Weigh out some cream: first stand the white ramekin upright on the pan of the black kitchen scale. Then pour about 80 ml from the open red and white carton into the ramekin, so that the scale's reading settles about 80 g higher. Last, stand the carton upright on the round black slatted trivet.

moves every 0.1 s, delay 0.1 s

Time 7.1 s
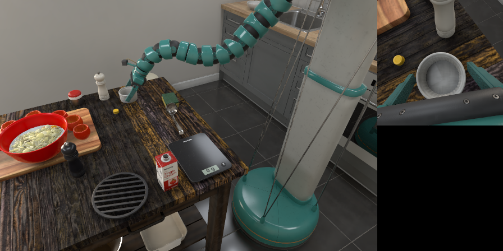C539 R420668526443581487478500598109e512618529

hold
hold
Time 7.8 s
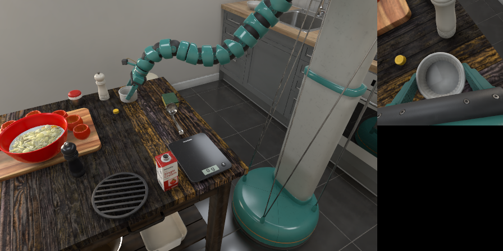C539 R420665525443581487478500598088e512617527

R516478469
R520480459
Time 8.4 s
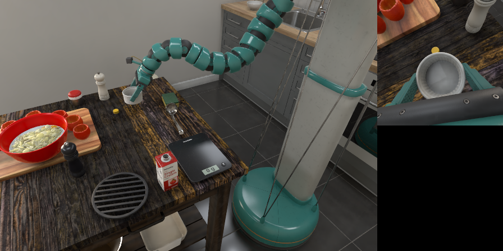C539 R434654499443581487478500598088e524617505

R530492454e526498463
R531492455e528498464
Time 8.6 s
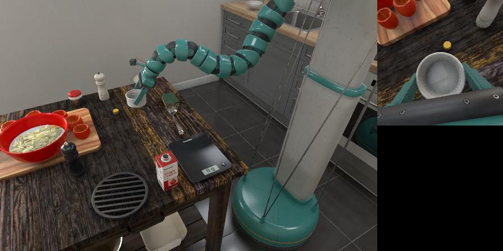C539 R440653490443581487478500598088e530617498

R532493455e528498466
R532494456e529499469
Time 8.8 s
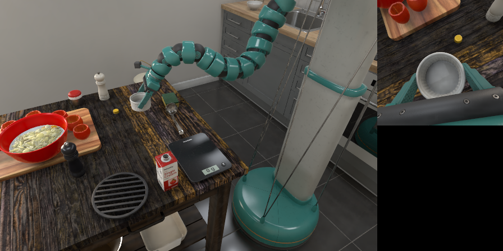C539 R447651481444581487478500598088e536616490

R533494457500499501500e530498470
R535495458
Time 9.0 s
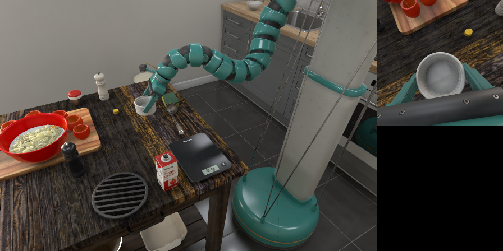C539 R453650471443581487478500597088e543616484

R536497459
R537498459
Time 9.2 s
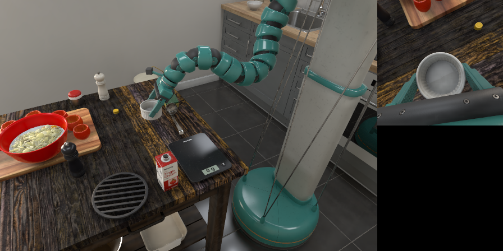C539 R461650463443581486477500597088e550616478

R537498460
R538498462
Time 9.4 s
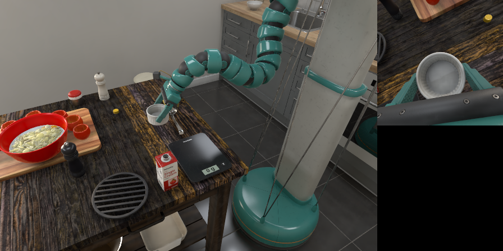C539 R469650454443581487477500597088e557616473

R538499463
R539501463
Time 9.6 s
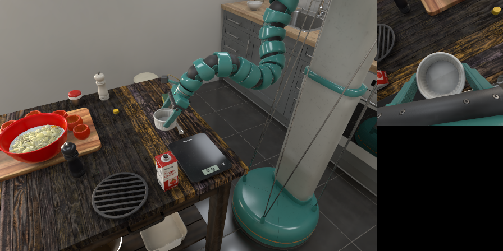C539 R477650446443581487477500597088e565616469

R540503464
R541505466
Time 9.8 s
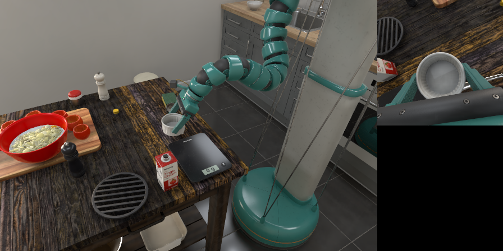C539 R486651438443581487477500597088e572616466

R541508468
R537512473
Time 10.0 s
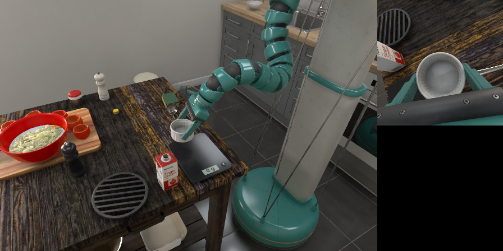C539 R494652432443581487477500597088e579616464

R530516479
R519518488e514504499
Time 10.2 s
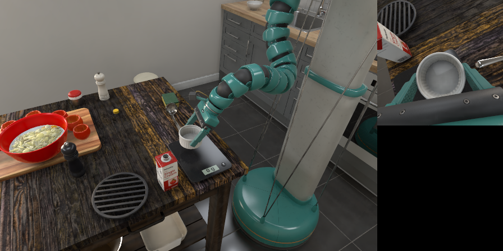C539 R501656427443581487477500597088e584617463

R509519496
R503516500
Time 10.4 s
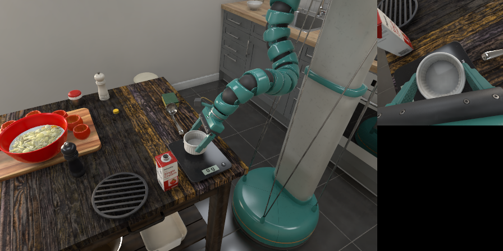C539 R503660425443581487477500597088e586618464

R502512501
R501506501
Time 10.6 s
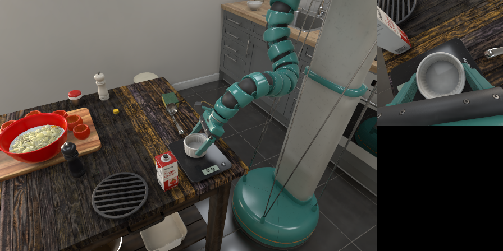C539 R503663426443581487477500597088e586620464

R501501500
hold
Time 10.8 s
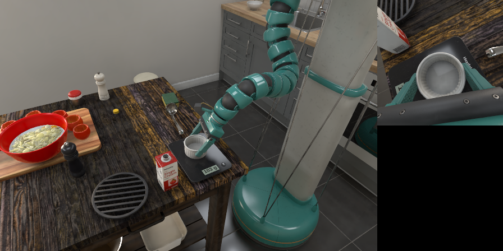C539 R503664426443581486477500597088e586620465

hold
hold
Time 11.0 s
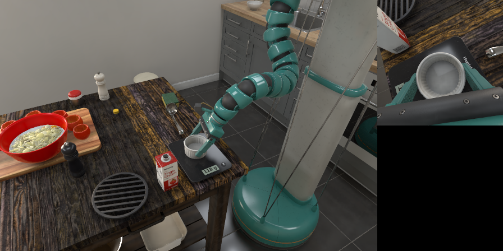C539 R503664426443581486477500597088e586620465

hold
R501500500
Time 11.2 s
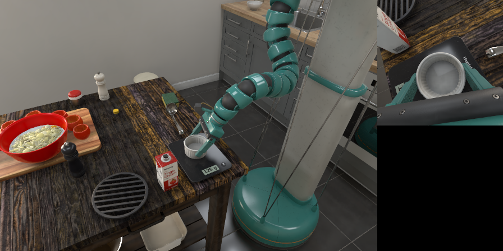C539 R503664426443581486477500597088e586620465

hold
hold
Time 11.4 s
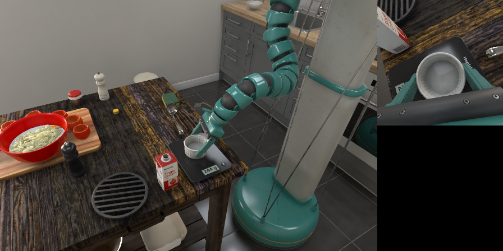C539 R503664426443581486477500597088e586620465

R501500501501500500522
hold
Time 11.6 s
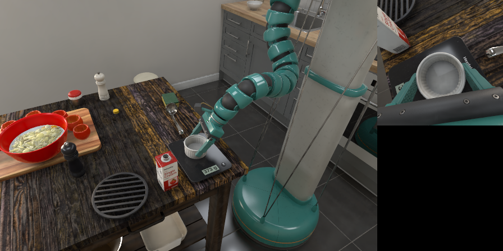C539 R503664426443581486477500597088e585620465

hold
hold
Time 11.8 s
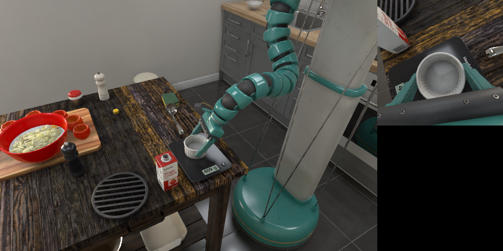C539 R503664426443581487477500597109e585620465

hold
hold
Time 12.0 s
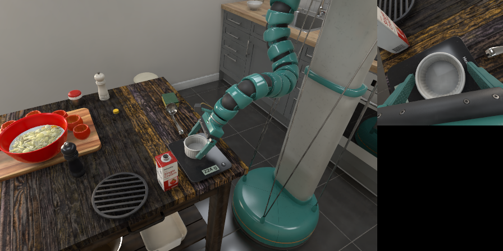C539 R503664426443581487477500597110e585620465

R501494499
R501484498
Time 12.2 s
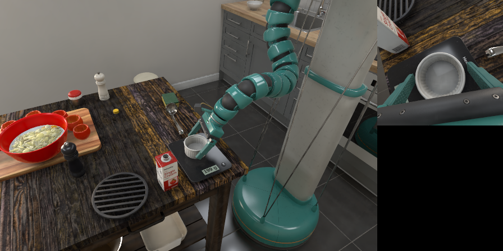C539 R503663426443581487477500597110e585620464

R499474493499498503500
R495468484497495508500
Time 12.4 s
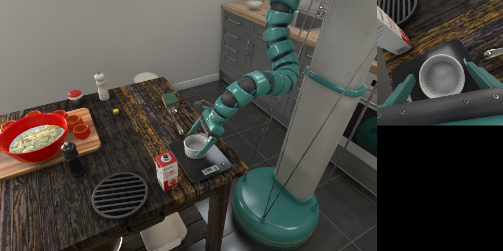C539 R503658424442580486476500597110e586618463

R490470473496491514500
R487477465494487520500
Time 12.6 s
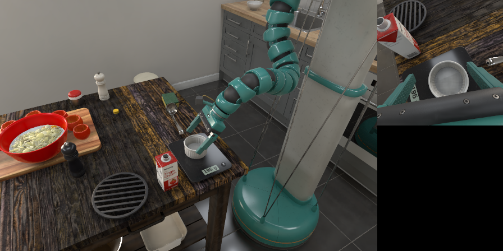C539 R500650417434571477468500595110e586617462

R485483460491485523500
R485489459489486523500
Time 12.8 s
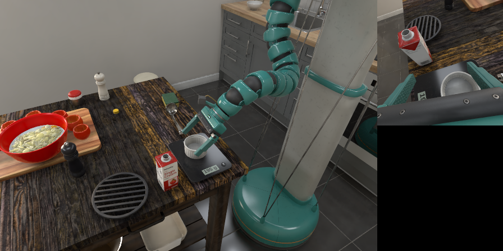C539 R497648411427561469460500592110e587621464

R487495464490488519500
R488497474492490513500
